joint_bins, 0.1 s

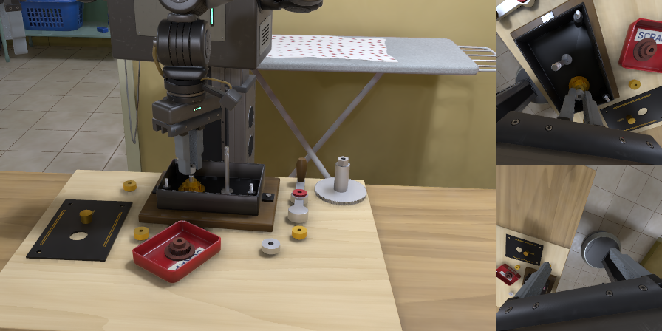R joints 144 23 -126 115 -59 40 -136, 457 -193 1137, 1 1 -100, -73 -68 -1, 110. L joints 113 19 -117 103 -67 17 -127, 520 155 963, 0 0 -100, 88 -48 -1, 16. Torso joints 711. Base. Camera 1326 458 1390, -87 -22 -45, -25 97 1

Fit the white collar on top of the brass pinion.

128 128 128 128 128 128 128 255 128 128 128 128 128 128 128 0 128 128 128 128
